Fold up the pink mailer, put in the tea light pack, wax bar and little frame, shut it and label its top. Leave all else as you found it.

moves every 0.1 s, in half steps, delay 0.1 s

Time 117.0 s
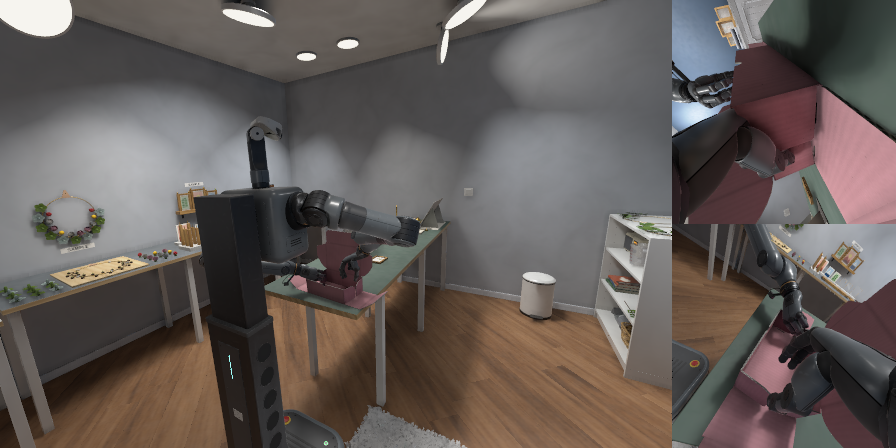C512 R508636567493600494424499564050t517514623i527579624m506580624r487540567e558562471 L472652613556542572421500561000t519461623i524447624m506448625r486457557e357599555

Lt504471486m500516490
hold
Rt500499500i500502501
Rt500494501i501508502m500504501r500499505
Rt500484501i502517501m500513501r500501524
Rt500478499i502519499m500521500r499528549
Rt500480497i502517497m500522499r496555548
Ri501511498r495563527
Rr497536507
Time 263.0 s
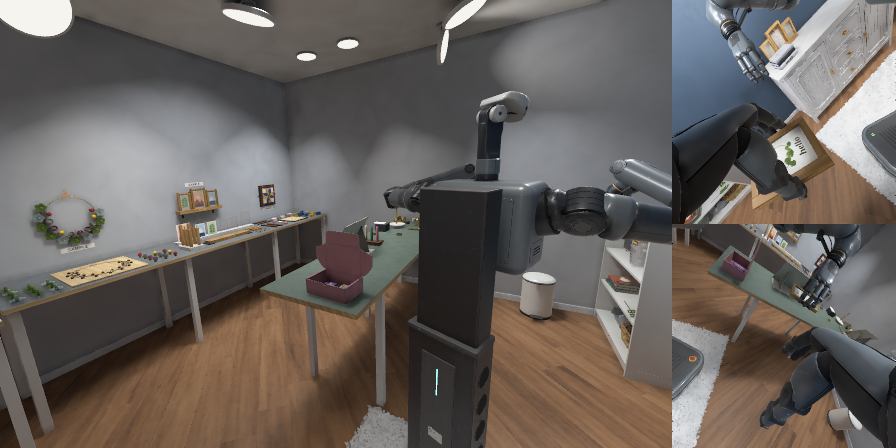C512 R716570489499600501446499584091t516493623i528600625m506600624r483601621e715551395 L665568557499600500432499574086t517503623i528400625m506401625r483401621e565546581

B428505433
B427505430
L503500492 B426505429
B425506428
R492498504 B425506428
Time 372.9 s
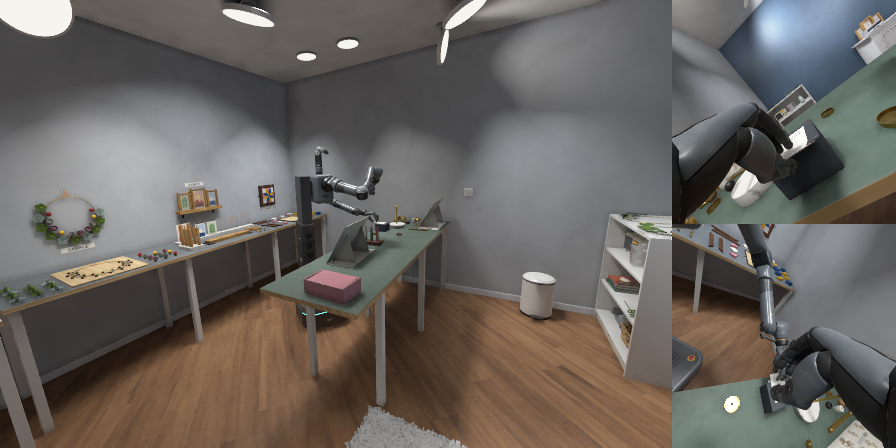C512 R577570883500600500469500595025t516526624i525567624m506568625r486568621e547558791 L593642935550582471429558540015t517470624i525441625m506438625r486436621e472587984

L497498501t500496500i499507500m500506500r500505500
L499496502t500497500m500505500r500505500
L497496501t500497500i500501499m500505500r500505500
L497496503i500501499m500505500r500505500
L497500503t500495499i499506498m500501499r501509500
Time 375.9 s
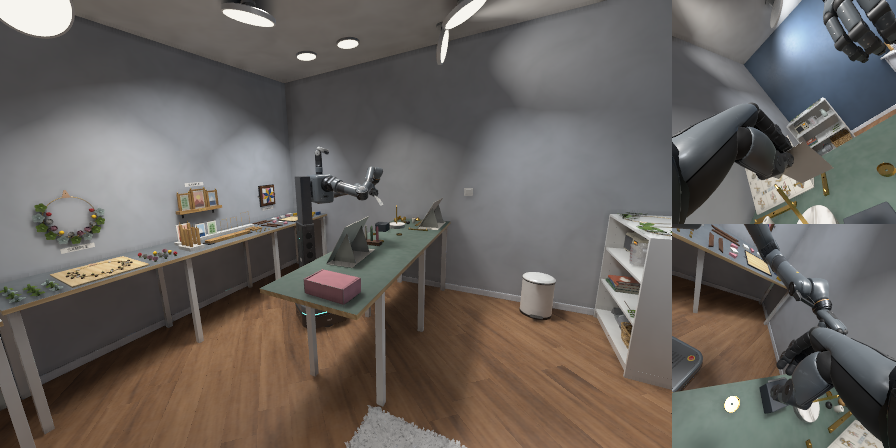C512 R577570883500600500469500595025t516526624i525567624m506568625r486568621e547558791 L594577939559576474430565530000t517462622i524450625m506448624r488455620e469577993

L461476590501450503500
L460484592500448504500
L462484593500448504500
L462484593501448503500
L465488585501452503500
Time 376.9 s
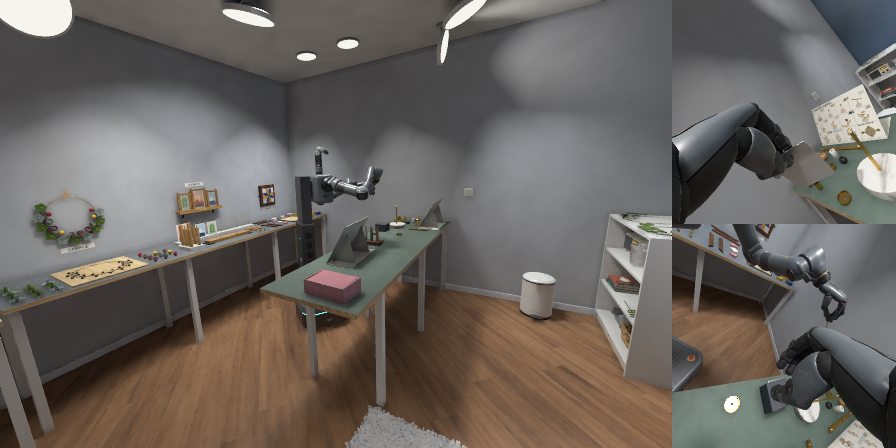C512 R577570883500600500469500595025t516526624i525567624m506568625r486568621e547558791 L580569974560579513423562482000t517462622i524450624m506448623r488455620e456591986

hold
hold
B497500502
B493500505
B488500508
Lt503490497i499509497m500505497 B485500511
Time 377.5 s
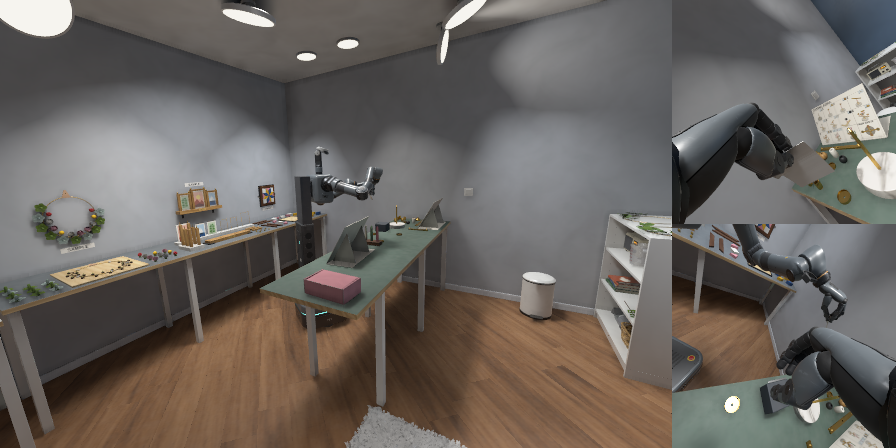C512 R577570883500600500469500595025t516526624i525567624m506568625r486568621e547558791 L578569974560579514423561482000t517462622i524450624m506448623r488455620e454591985

B481500513
B478500515
B474500518
B471499520
L496498500 B467499523
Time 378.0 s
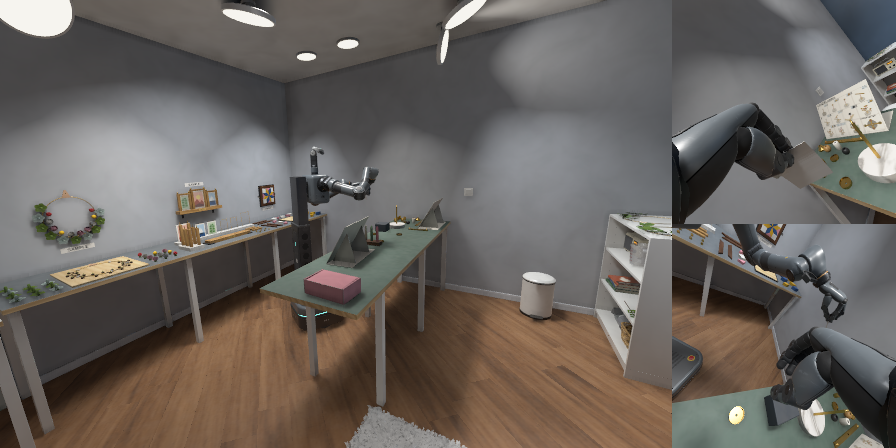C512 R566570885500600500464500593025t516526624i525567624m506568625r486568621e541558791 L563569976559579517424562478000t517462623i524450625m506449623r488455620e439591981

R496498500 B464499524
B461499525
B458499527
B454499530
B451499532
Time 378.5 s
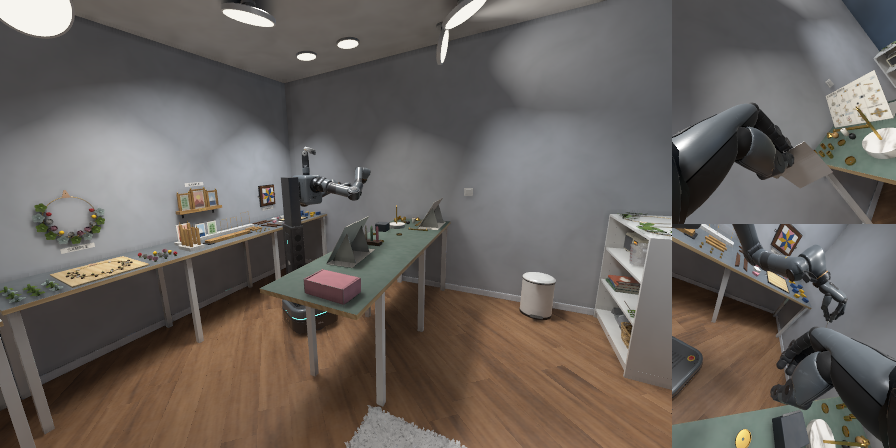C512 R546570888500600500455500589025t516526624i525567624m506568625r486568621e530558792 L534569978557579522427562471000t517462623i524450625m506449623r488455620e410591971

B449498535
B446498537
B443498538
B441498537
B438498540
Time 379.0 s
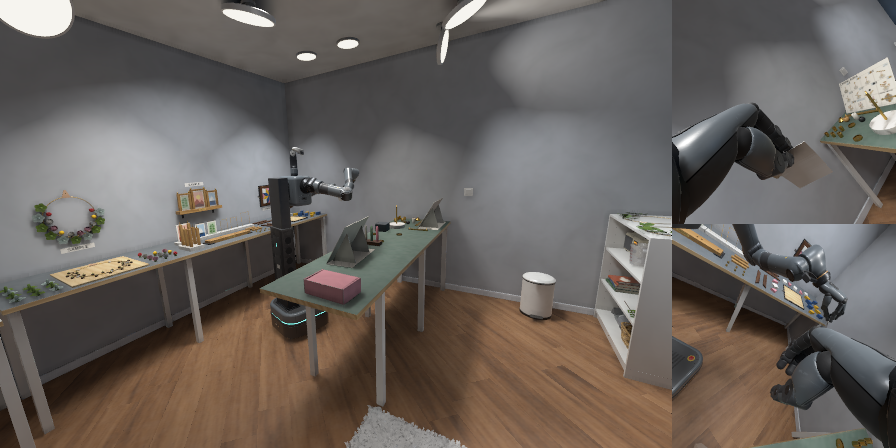C512 R518570888500600500444500583025t516526624i525567624m506568625r486568621e515558791 L494569976554579530431562462000t517462623i524450625m506449623r488455620e372591952

B436497543
B434497544
B432497544
L498498499 B431497544
R501500498 B429497547
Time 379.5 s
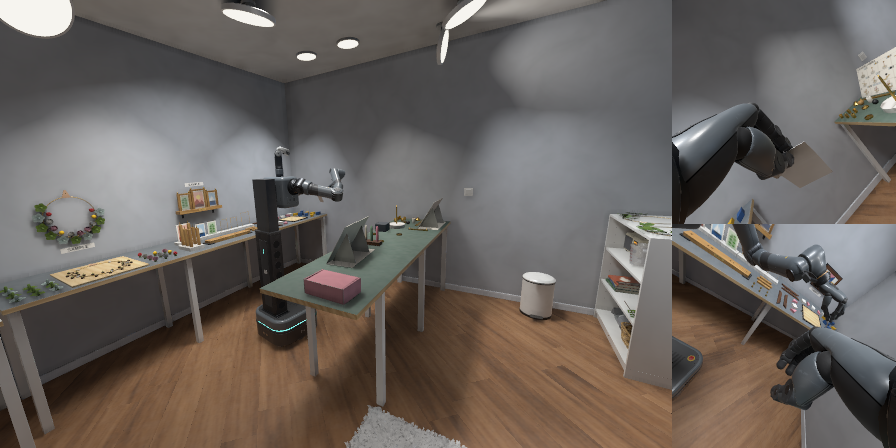C512 R484570882500600500431500572025t516526624i525567624m506568625r486568621e497558786 L446569965549579538438562451000t517462623i524450625m506449623r488455620e330591922

B428496547
L499498497500498500500 B427496547
B426496548
L503500499 B425496548
B425496548
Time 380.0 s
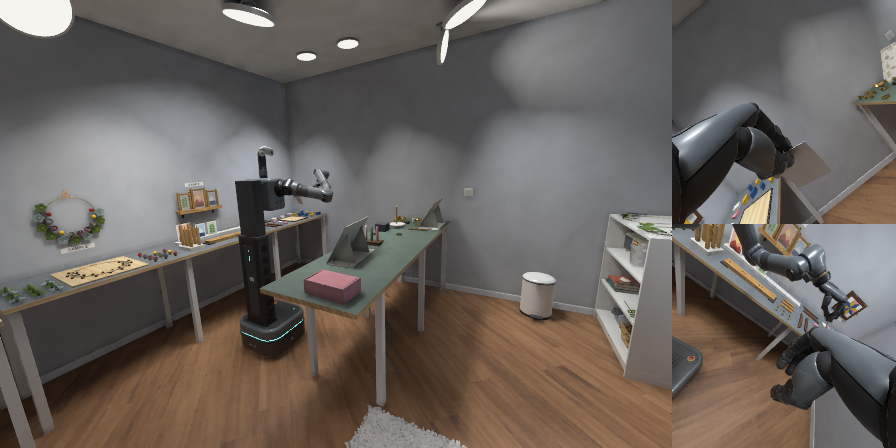C512 R447570870500600500419500558025t516526624i525567624m506568625r486568621e477558778 L394569945540579547449562440000t517462623i524450625m506449623r488455620e288591880

B424496548
B424496549
B424496550
B424496549
B425496548
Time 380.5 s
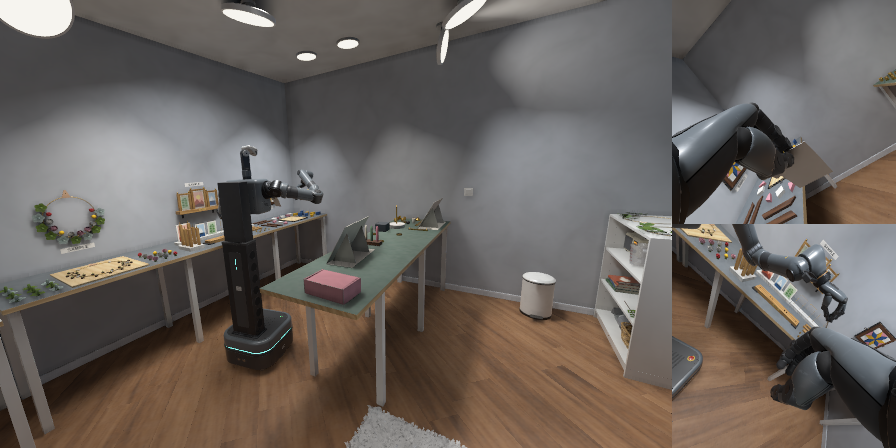C512 R411570850500600500409500542025t516526624i525567624m506568625r486568621e459558765 L346569913531579554461562431000t517462623i524450625m506449623r488455620e254591830

B426496548
Lt501489497m500506497 B426496548
B427496547
B428496546
B429496545
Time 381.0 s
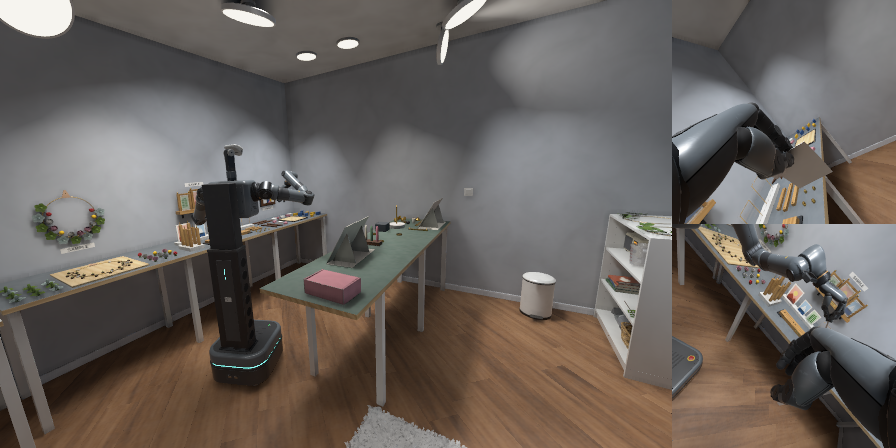C512 R380570824500600500403500524025t516526624i525567624m506568625r486568621e443558750 L304569873520579558475562425000t517462623i524450625m506449623r488455620e230591774

B430497543
B432497541
B434497541
B436497540
B438498538
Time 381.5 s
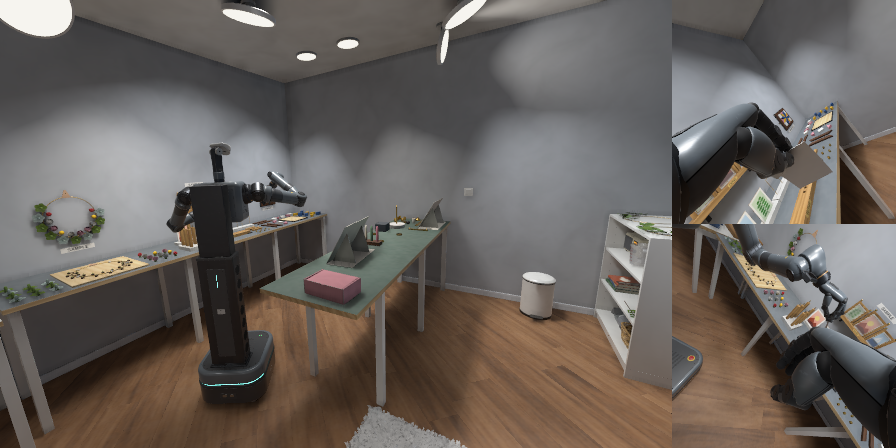C512 R357570795500600500400500506025t516526624i525567624m506568625r486568621e432558733 L273569830509579561489562422000t517462623i524450625m506449623r488455620e218591719

B440498536
B443498535
B445498534
B448498532
B451499530
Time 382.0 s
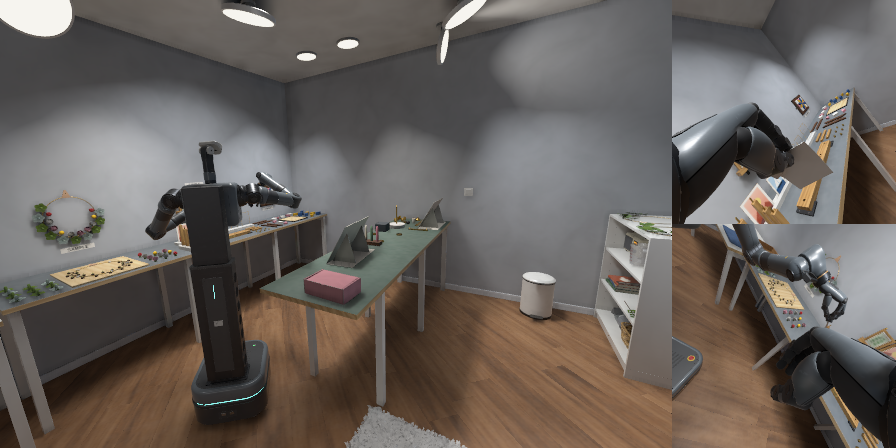C512 R342570767500600500400500491025t516526624i525567624m506568625r486568621e425558717 L253569789500579562500562421000t517462623i524450625m506449623r488455620e215591672

B454499527
B457499526
B460499526
R501500503 B463499523
B466500520
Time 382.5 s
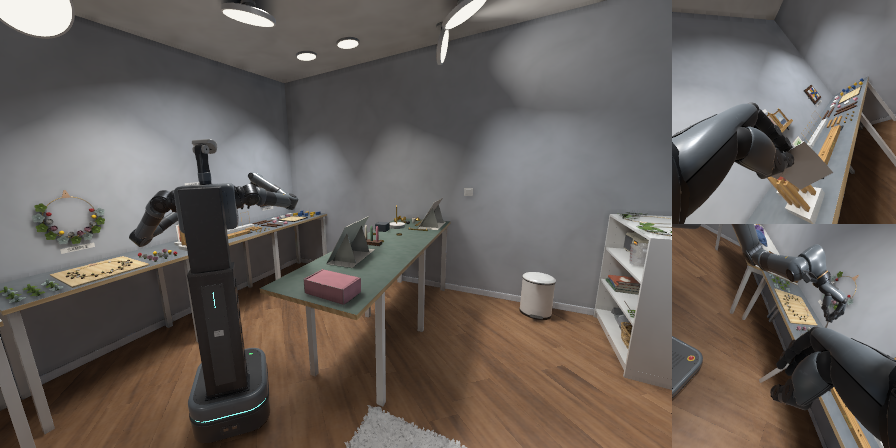C512 R333570744500600500402500480025t516526624i525567624m506568625r486568621e421558704 L242569756493579561510562422000t517462623i524450625m506449623r488455620e218591635

B470500517
R503502503 L503500503 B473500516
Le494494500 B477500516
B480500513
L499502502 B484500511
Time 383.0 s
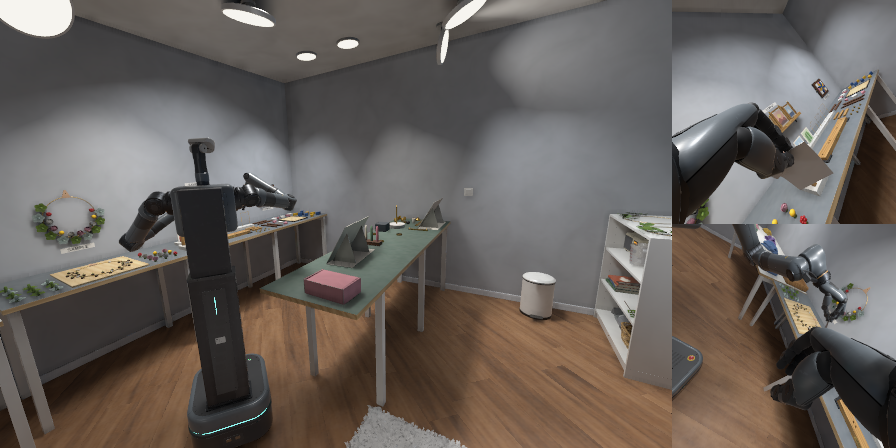C512 R329570729500600500404500473025t516526624i525567624m506568625r486568621e420558695 L238569735489579561515562423000t517462623i524450625m506449623r488455620e221590612

B487500509
B491500507
B495500505
hold
B495500502
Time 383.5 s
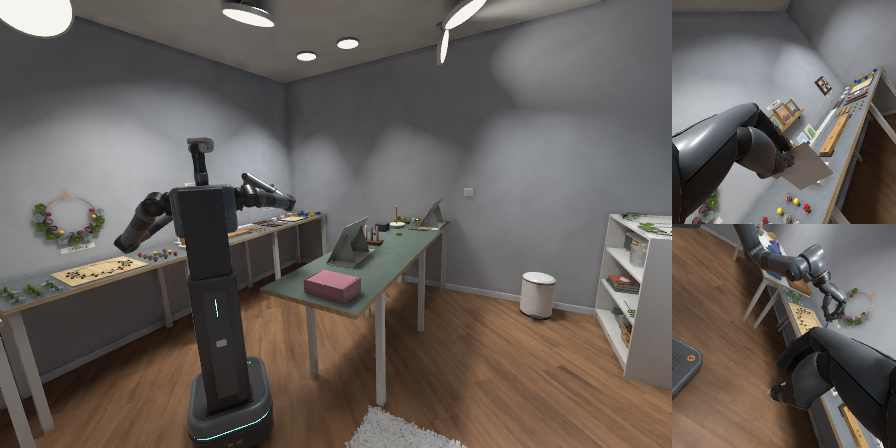C512 R328569723500600501404500471025t516526624i525567624m506568625r486568621e420558692 L237569727487579560517562423000t517462623i524450625m506449623r488455620e223590603

B487500502
B477500502
B470500501
Lt502489496i499508497m500506496 B463500500
B456500500
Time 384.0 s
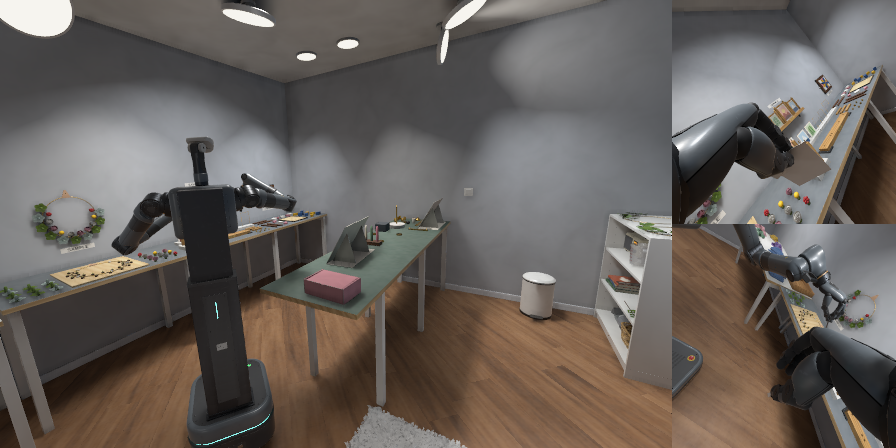C512 R330570716500600500405500470025t516526624i525567624m506568625r486568621e422558685 L239569718487579560518561423000t517462623i524450625m506449623r488455620e226590594

B449500501
R501500498 B444500502
B440500502
B436500503
B433500504
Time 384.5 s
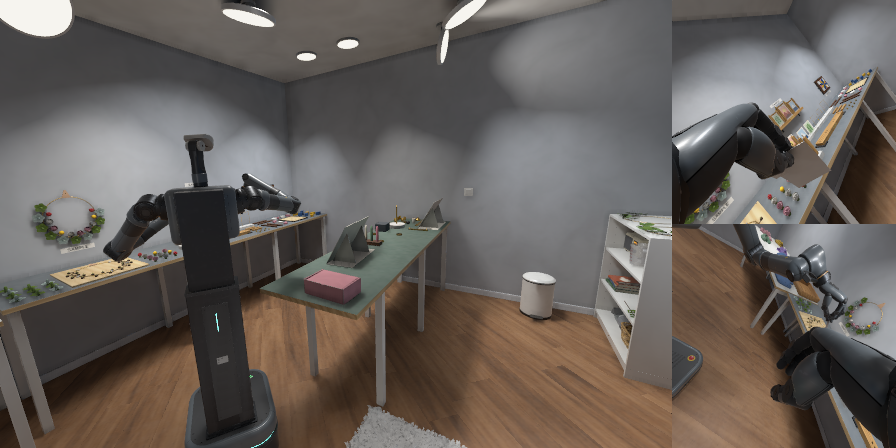C512 R340570689500600500405500469025t516526624i525567624m506568625r486568621e432558659 L249569692486579560518561423000t517462623i524450625m506449622r488455620e237590568

B430500504
B430500504
L500500500500502500500 B429500504
B430500505
B431500504
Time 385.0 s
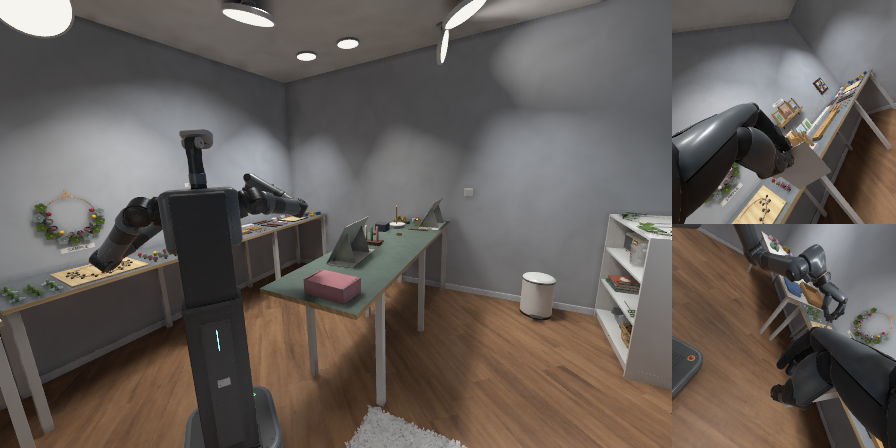C512 R353570654500600500405500468025t516526624i525567624m506568625r486568621e446558625 L262569655486579560519562423000t517462623i524450625m506449622r488455620e252590531

B434500504
B438500504
B442500504
B447500503
B453500502
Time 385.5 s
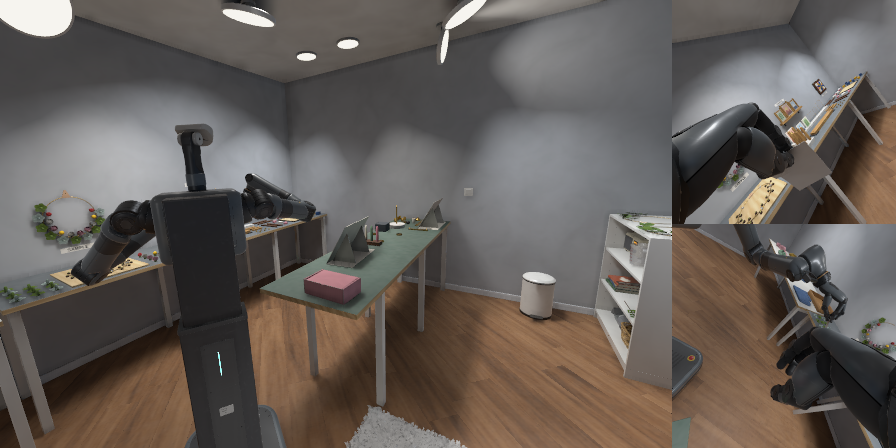C512 R366569622500600501406500467025t516526624i525567624m506568625r486568621e459558594 L275569621485579560520562424000t517462623i524450625m506449622r488455620e266590498

B460500502
B467500502
B474500502
B482500501
B490500500
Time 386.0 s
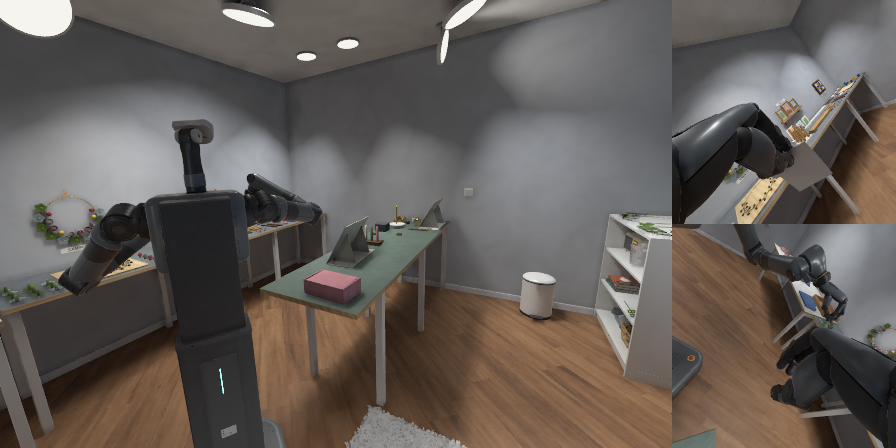C512 R374569602500600501406500466025t516526624i525567624m506568625r486568621e466558576 L283569602484579560520562424000t517462623i524450625m506449622r488455620e274590478

B496500499
B500500494
B502500485
B504500476
R504500495 L501500496 B507500468
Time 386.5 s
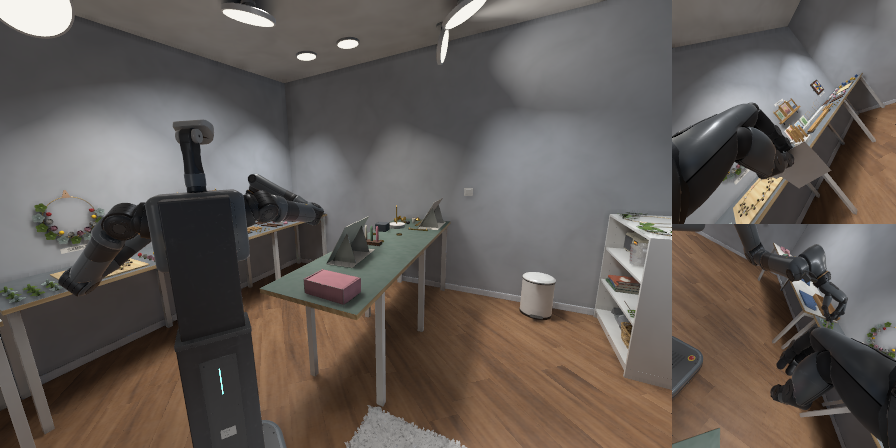C512 R376570602500600500405500468025t516526624i525567624m506568625r486568621e471557572 L285569603486579560519562423000t517462623i524450625m506449622r488455620e275590476

L499506508 B509500461
B509500454
B511499448
R500502506 B513499442
L501502503 B515499437
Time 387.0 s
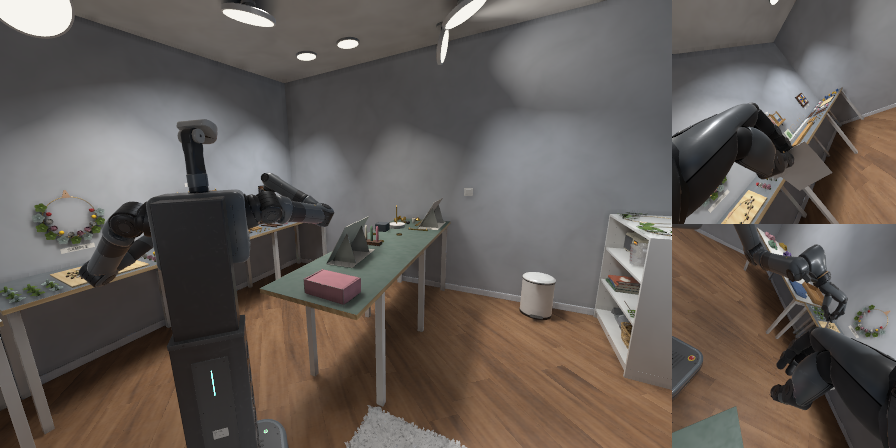C512 R395569605500600500402500483025t516526624i525567624m506568625r486568621e482558563 L305569620495579561507562422000t517462623i524450625m506449622r488455620e276590499

L502500501 B515499433
R503500497 B516499428
B516499423
B517499420
L503500499 B517499418
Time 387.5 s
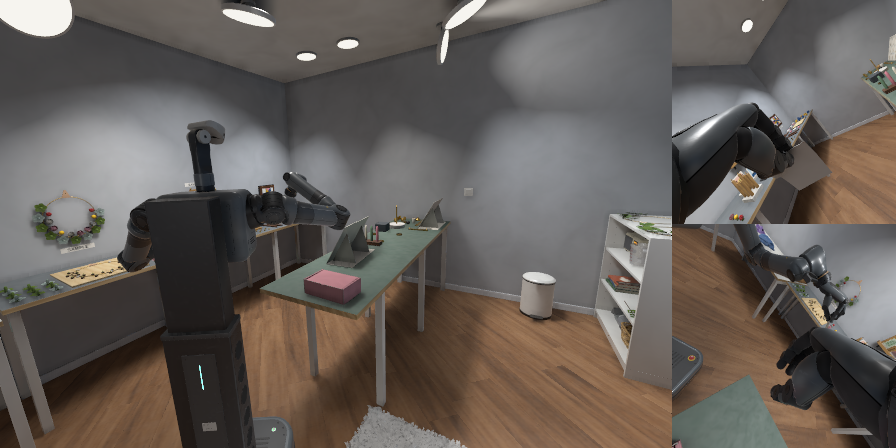C512 R427570607500600500400500509025t516526624i525567624m506568625r486568621e500558543 L344569645511579561486562422000t517462623i524450625m506449622r488455620e284590536

B518499418
B518498417
R501498498 B517498417
B517498418
B517498422
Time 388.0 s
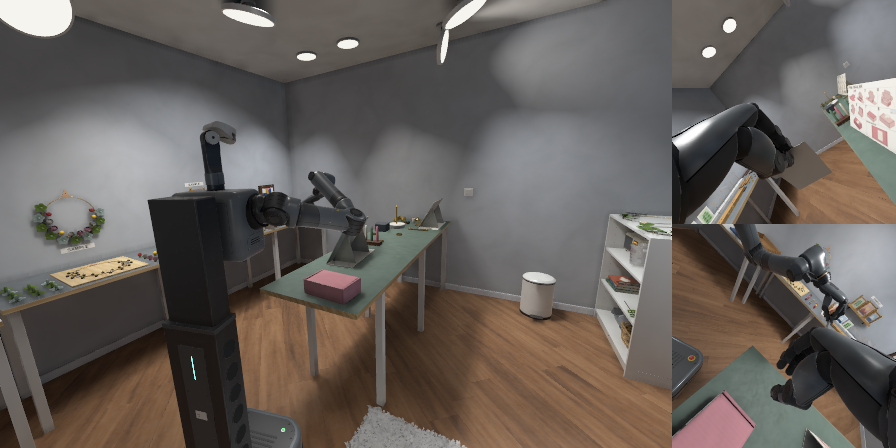C512 R463570597500600500408500539025t516526624i525567624m506568625r486568621e513558513 L396569659529579554463562431000t517462623i524450625m506449622r488455620e306590574

B516498425
B515499428
B514499432
R498500499 B513499436
B512499441
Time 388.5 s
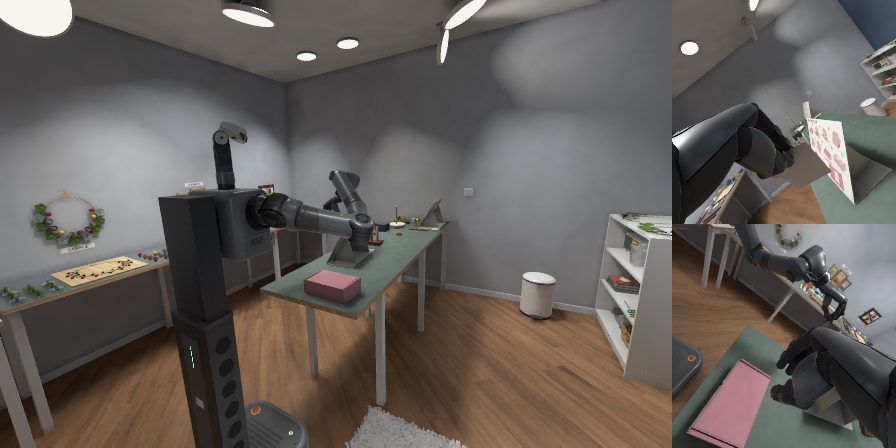C512 R492570579500600500423500564025t516526624i525567624m506568625r486568621e516558485 L445569657543579544445562444000t517462623i524450625m506449622r488455620e334590601

B511499448
B510499455
R497498501 L497500501 B508499462
B507499469
L496498500 B505499477
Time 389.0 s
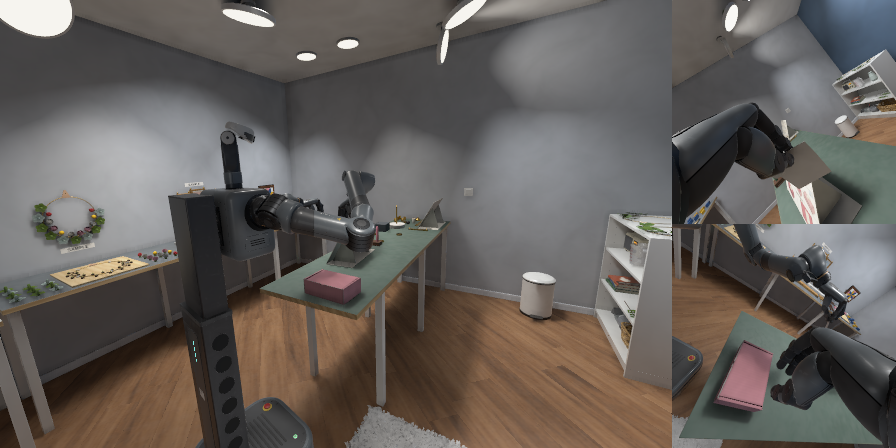C512 R509570562500600500436500577025t516526624i525567624m506568625r486568621e514558465 L477569648551579535435562455000t517462623i524450625m506449622r488455620e357590614

R497500501 L496498500 B503499485
B501499492
hold
L497500501
hold
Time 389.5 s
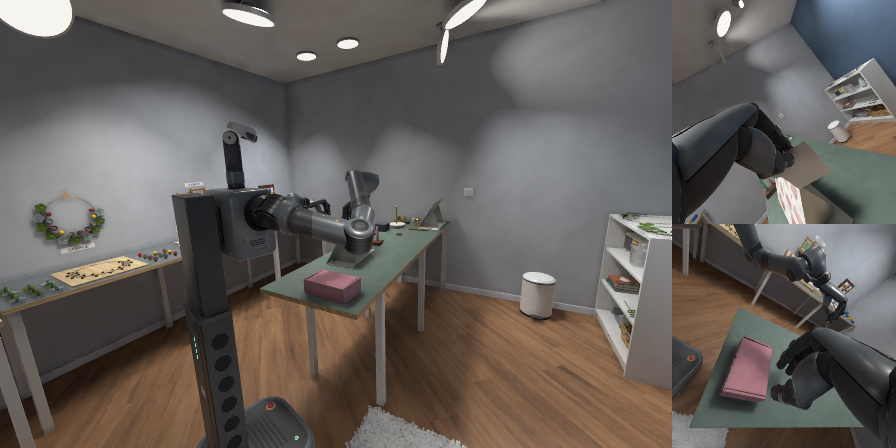C512 R512570557500600500440500580025t516526624i525567624m506568625r486568621e513558461 L485569644553579532433562459000t517462623i524450625m506449622r488455620e364590616

L500500500
hold
hold
hold
R505522508498496499500 L502524467503494497500 B500500500
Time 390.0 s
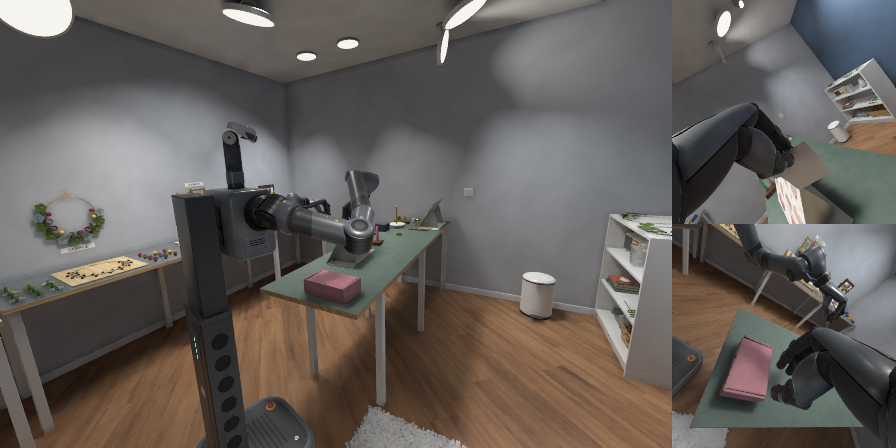C512 R512570557500600500440500580025t516526624i525567624m506568625r486568621e513558461 L485569644553579532433562459000t517462623i524450625m506449622r488455620e363590616

R513546517498490499500 L504550431507488494500
R516556521499488497500 L505558417507484492500
R517554519499488497500 L507558417508484490500
R515554518499488497500 L506558419508484490500
R514554520499488497500 L504558419509486493500e501536432
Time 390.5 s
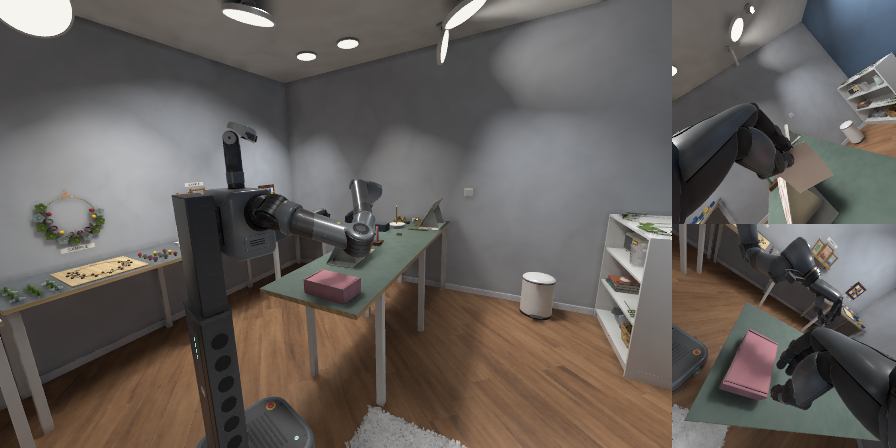C512 R515582562501600498433502574025t516526624i525567624m506568625r486568621e513562465 L486582626553573543442568455000t517462623i524450625m506449622r488455620e365602601

R513554522499488497500 L504558419509486493500e501528439
R513554522499490497500 L506558421507486492500e502524441
R514554520499490497500 L506558419507486492500e505518444
R515554518499488497500 L506556419509486493500e510514450
R514552520499488497500 L506556419509486493500e516512457
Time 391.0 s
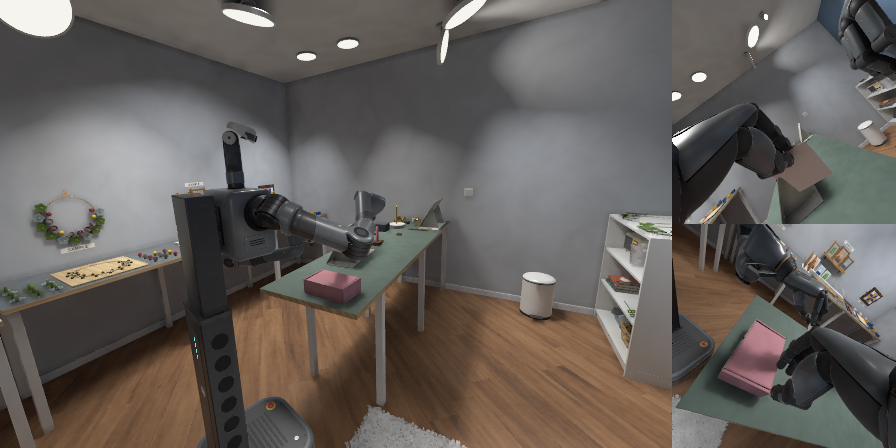C512 R519597567503600497425504567025t516526624i525567624m506568625r486568621e513566472 L487598605551566555454576453000t517462623i524450625m506449622r488455620e365610584

R514554520499488497500 L506558419507486492500
R514554520497488497500 L506558421507486492500
R514550520497490497500 L506552426507486492500
R509530512 L503532452504492495500
hold
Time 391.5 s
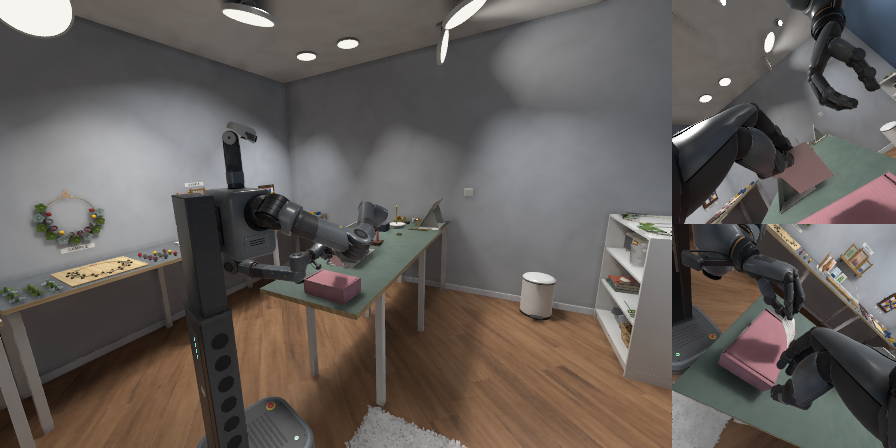C512 R523611573505600496419507558025t516526624i525567624m506568625r486568621e512570481 L488612584548557566467582454000t517462623i524450625m506449622r488455620e371613572

R498500499
hold
L499500502
hold
R500498500
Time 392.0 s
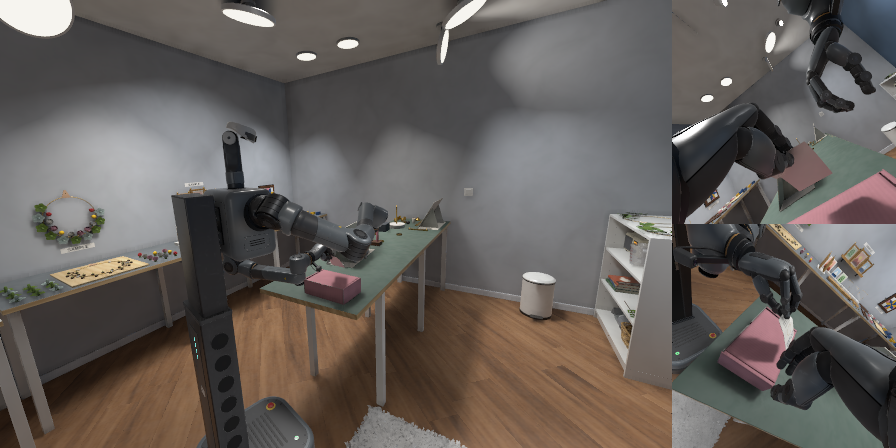C512 R523611573506600496419507558025t516526624i525567624m506568625r486568621e512570481 L488613584548557566467582453000t517462623i524450625m506449622r488455620e372613571

R497496501 L500500500
hold
hold
hold
hold
L504528501
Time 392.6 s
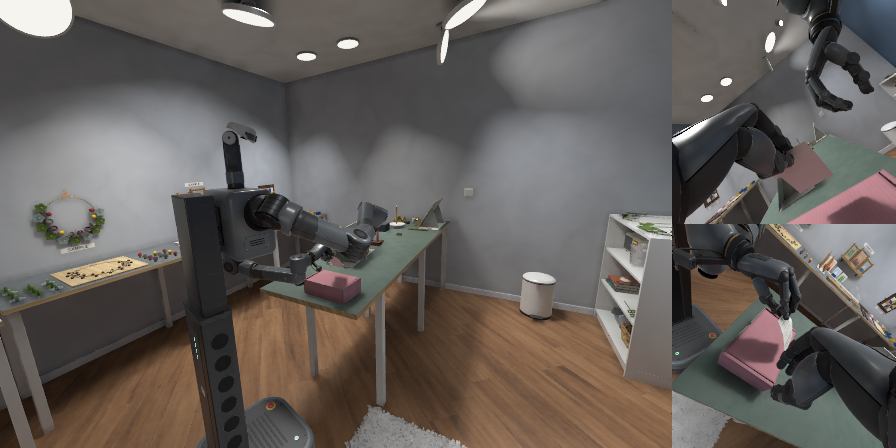C512 R523611573506600496419507558025t516526624i525567624m506568625r486568621e512570481 L488613584548557566467582453000t517462623i524450625m506449622r488455620e372613571

R500500500 L506554500
L504562500500502500500
L503556497
L500546494500502500500
L495534490
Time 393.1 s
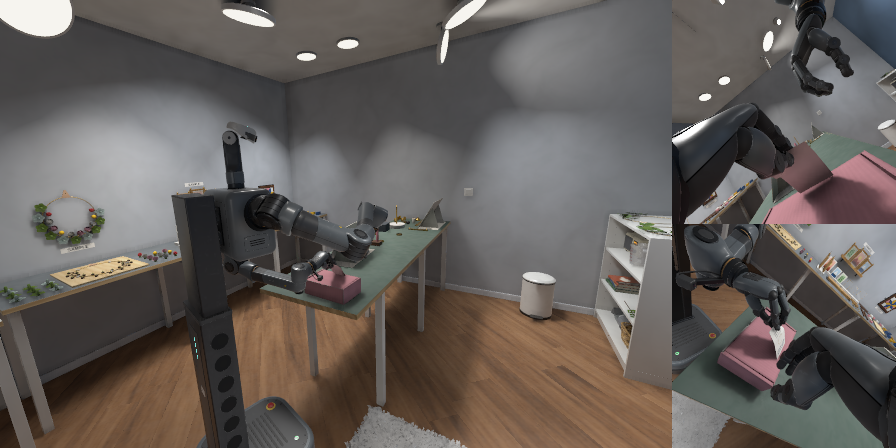C512 R523611573506600496419507558025t516526624i525567624m506568625r486568621e512570481 L489625584548557566466582454000t517462623i524450625m506449622r488455620e373613571

L491528488
R497502503 L491528488
R483514513 L491526488
R468528522 L493524491
R460534528 L493520491
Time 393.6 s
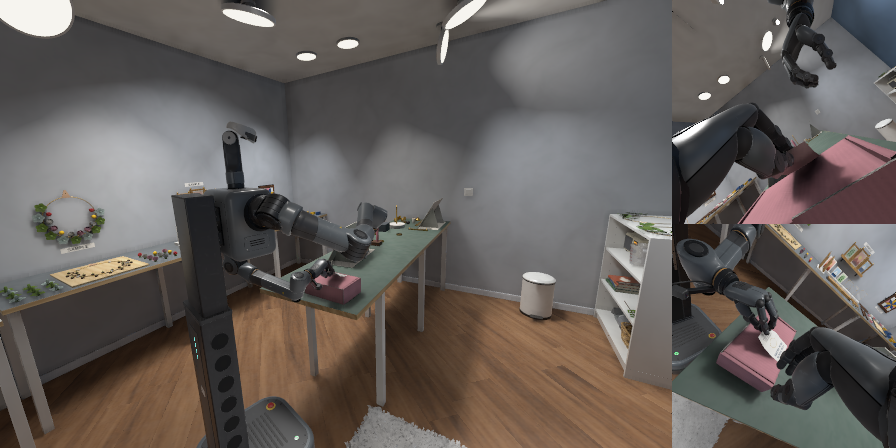C512 R522612574506600496419507558025t516526624i525567624m506568625r486568621e512571482 L488633581549557566466582454000t517462623i524450625m506449622r488455620e373613570

R460534528 L493522491
R460532528 L493522491
R460532528 L493520491
R459534530 Lt502488496i499507497m500505498
R460534528500502500500 L499504497
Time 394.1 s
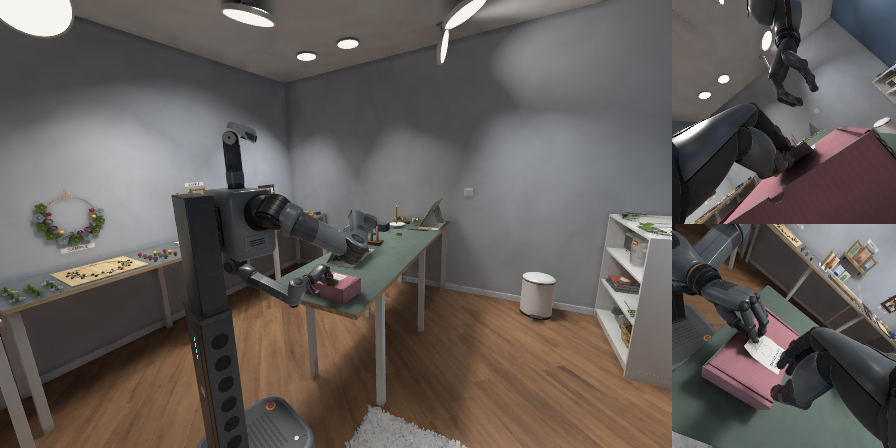C512 R511621582506600496419507558025t516526624i525567624m506568625r486568621e509576487 L486639579549557566466582454000t517462623i524450625m506449622r488454620e373613569

R463536527
R466536524
R472530518
R481524510
R489522507
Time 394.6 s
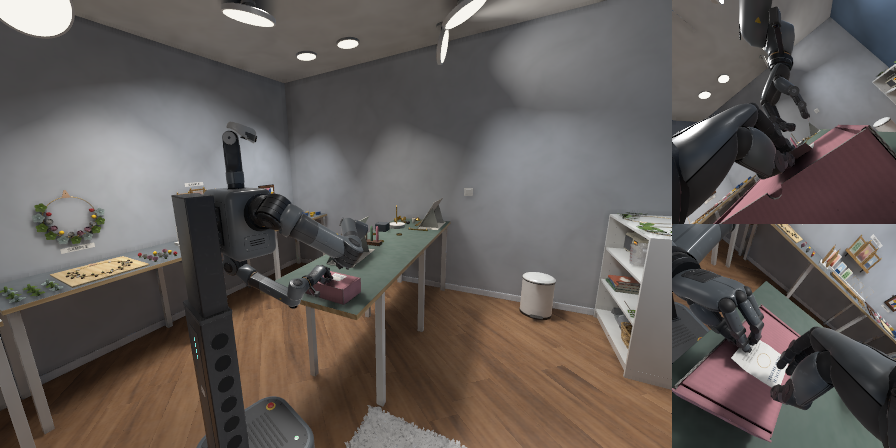C512 R501631588506600495420507559025t516526624i525567624m506568625r486568621e505580492 L486640579549557566466582454000t517463623i524451624m506450623r488454620e373613569

R492524504
R496524500
R496524499
R499524497
R499526497
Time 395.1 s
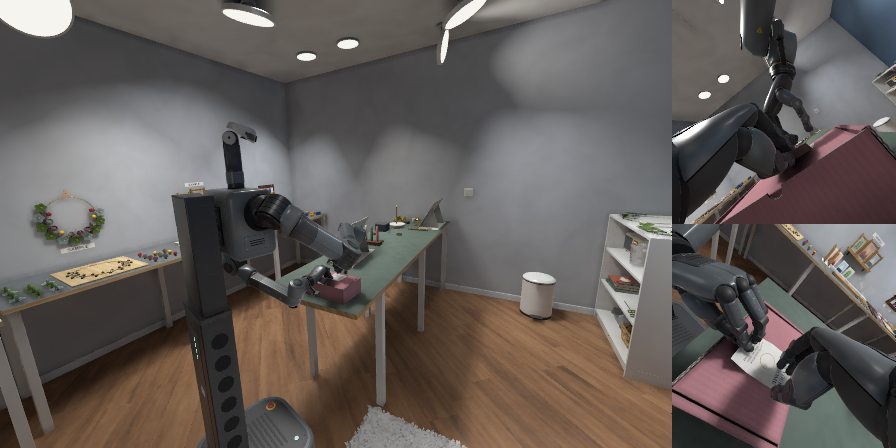C512 R499637589506600496420507559025t516526624i525567624m506568625r486568621e503583493 L486640579549557566466582454000t517463623i524451624m506450623r488454620e373613569

R499526497
R499522497 Lm500504498r500502499
R501514498
R501510498
Ri500503502
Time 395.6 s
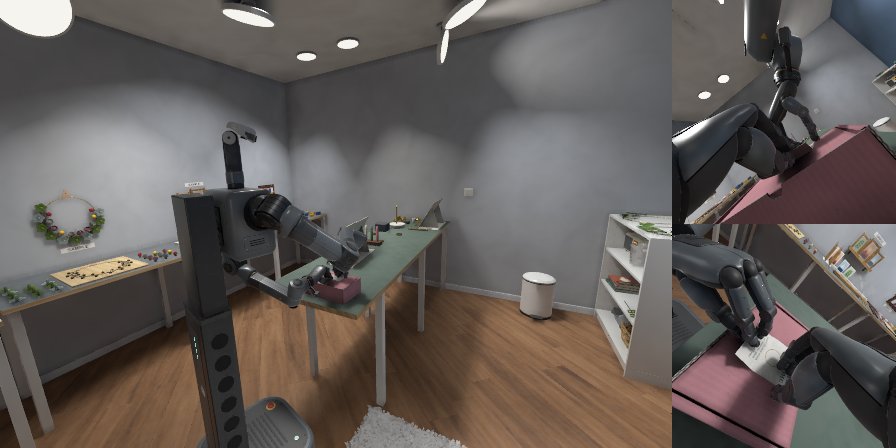C512 R499642589506600496420507559024t516526624i525565624m506567624r486568621e502584493 L485640579549557566466582454000t517463623i524451624m506450623r488454620e373613569

Ri500504502
Ri500505502 Lt501490496i500504498m500503498
Ri501507502 L502498501t500497499i500501500m500501500r500501500
Rm500502501 L501496503t500501500i500499500m500499500r500499500
Ri501508502 L501494503i500498501m500498500r500498500
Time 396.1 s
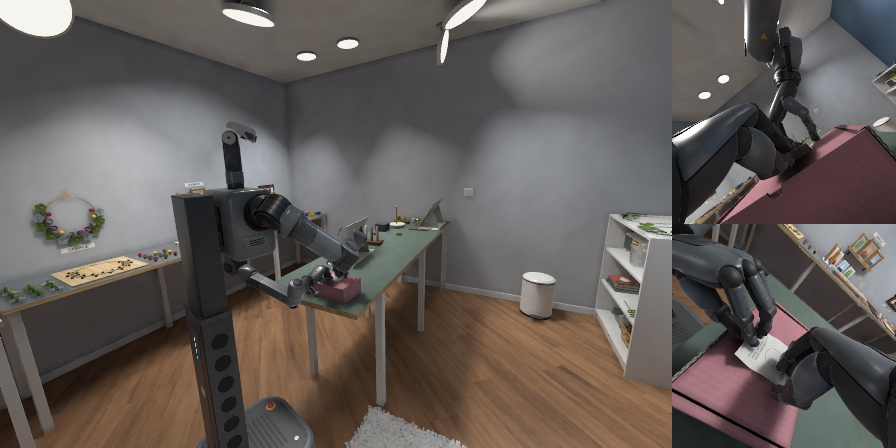C512 R499642589505600496420507559023t516526624i525564624m506567624r486568621e502584493 L486640578549557566466582454000t517464623i524452624m506450623r488455620e373613569

Ri501508501 L503494503t500501500i500497501m500497500r500497500
Ri501509501 L503494503t500501499i500496501m500497500r500497500
Ri501509501 L501494503t500505500i501492501m500494501r499492500
L500494504t500512500i502483501m500488502r498482501
Ri501509502 L502494505t500519500i502479501m500483502r498477501
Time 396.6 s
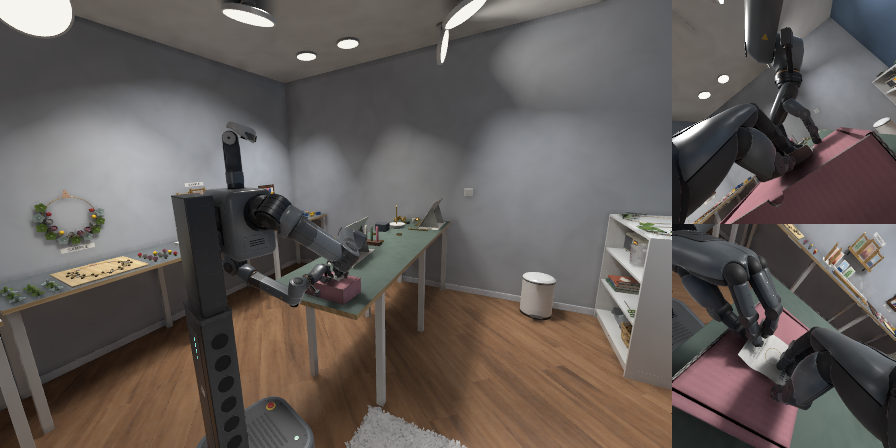C512 R499642589506600496420507559025t516526624i525565624m506567624r486568621e502584493 L486638579549557566466582454003t517468623i524450625m506446623r487450620e373613569

L503494503t501524499i502479500m500482501r498478501
Ri501509502 L501494503t501520498i501485499m500486500
L502496501t502516498i501492499
L501498498t501513498m500497500
L501498498
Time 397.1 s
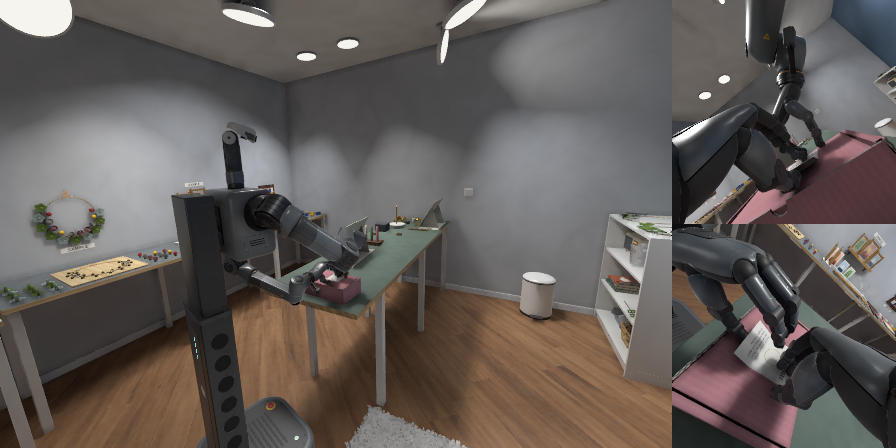C512 R499642589505600496419507559025t516526624i525566624m506567624r486568621e502584493 L487636581549557566466582454048t517488622i526424625m506423624r485423621e373613570

L501498498t501509499
Ri501510502 L501496498t501507500
L501496498t501504500
Ri501510501 L498498495t501502500
L495500492t501500500
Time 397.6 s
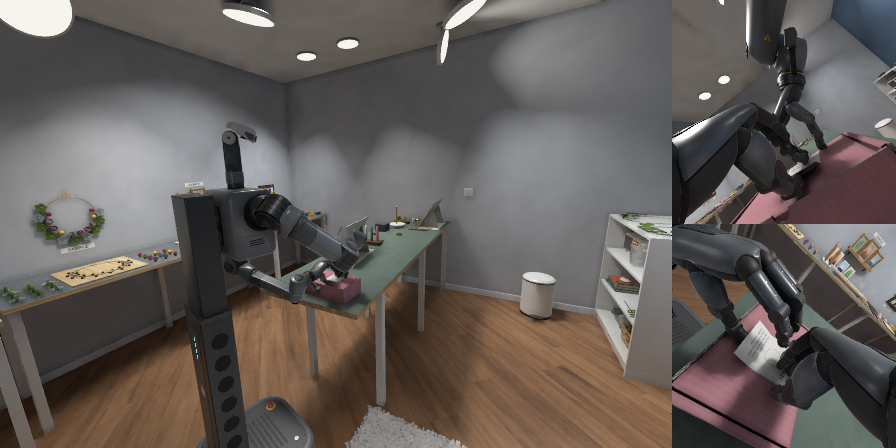C512 R499642589505600496420507559025t516526624i525567625m506568625r486568621e502584493 L487635581549557566466582454055t517494622i526423625m506423625r485423621e373613570

Ri501510501 L491500488t501499500
L490498486t501499500
L491496484t501498500
L492498486t500496501
Ri501506502 L495502492t499494501
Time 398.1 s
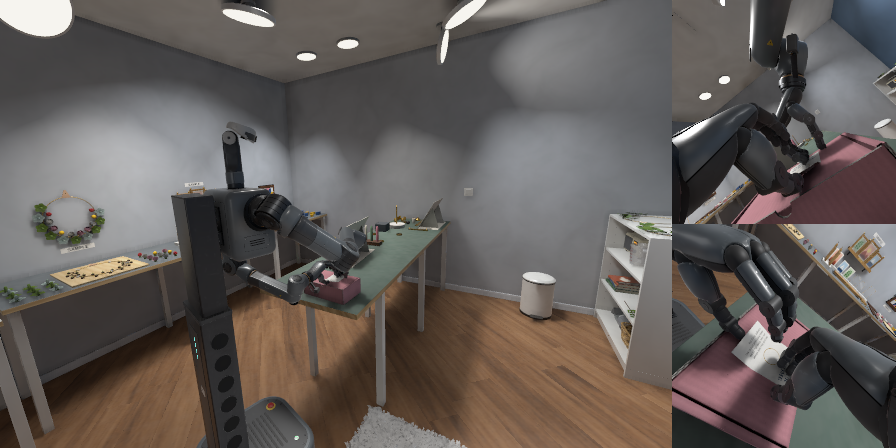C512 R499642589505600496420506559027t516526624i526570625m506568625r486568621e502584493 L485635578549557566466582454053t518492622i526423625m506423625r485423621e372613569

L494502493t499494501
Ri500505502 Lt499495501
hold
Rm500499500
Ri500505501
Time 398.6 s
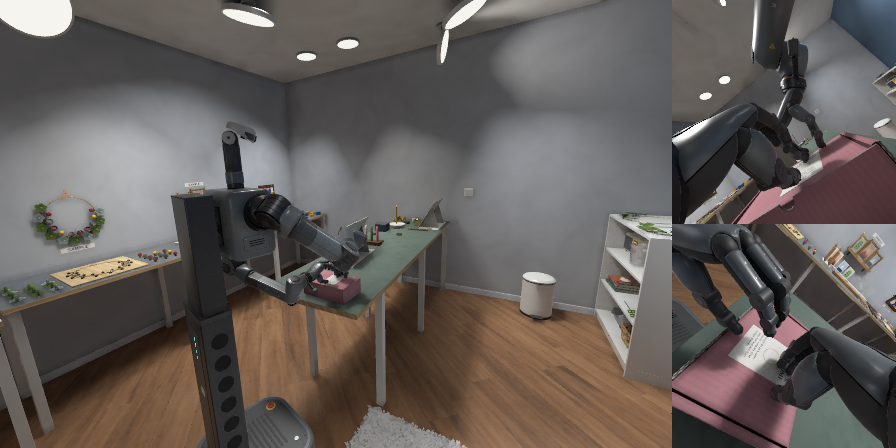C512 R499641589505600496420506559027t516525624i525569626m506569625r486568621e502584493 L484635576549557566466582454045t517484624i526423625m506423625r485423621e371613568

Ri500505500 L502500501
hold
L493498495
Ri500504501 L481494482
L466480483
Rm500501500 L456460499
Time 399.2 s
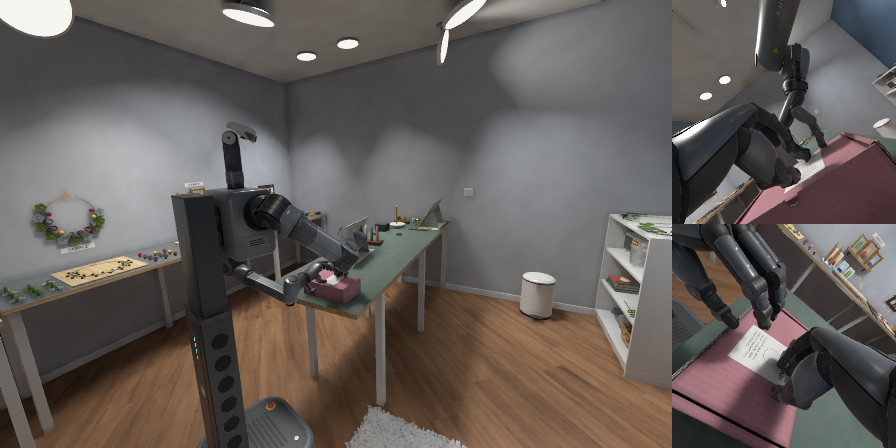C512 R499642589505600496420506559026t516525624i525569625m506567625r486568621e502584493 L481634574549557566466582454045t517484624i526423625m506423625r485423621e369613568

R498502499i500503501 L448442515
R496488500 L441428527
R489478496i500502500 L440422542497500501500
R485478484i500498499 L443424556494498504500
R480488473i500496499 L448428566493498508500e443478532
